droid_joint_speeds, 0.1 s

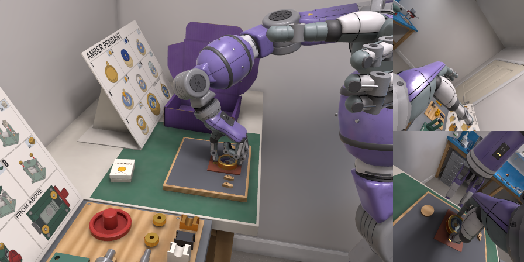R joints 90 21 -100 60 114 -95 -132, 442 -120 38, 1 -1 -100, -98 19 -1, 30, tips 14 15 124, 15 76 125, 6 43 71, -10 40 63. L joints 49 12 -8 139 -56 -98 102, 434 350 458, 93 36 -2, 36 -93 -3, 96, tips 15 12 123, 21 -106 124, 4 -106 125, -13 -107 122. Torso joints 512. Base. Camera 536 660 540, -1 -88 -48, -100 -2 5

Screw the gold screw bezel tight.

[-0.16, 0.65, 0.24, 0.59, 0.27, 1.03, 1.50, 0.85, 0.000, 0.000, 0.000, 0.000, 0.000, 0.000, 0.000, 0.000, 0.000, 0.000, 0.000, 0.000, 0.00, 0.00, 0.00, 0.00, 0.00, 0.00, 0.00, 0.00, 0.000, 0.000, 0.000, 0.000, 0.000, 0.000, 0.000, 0.000, 0.000, 0.000, 0.000, 0.000, 0.000, 0.000, 0.000, 0.00]
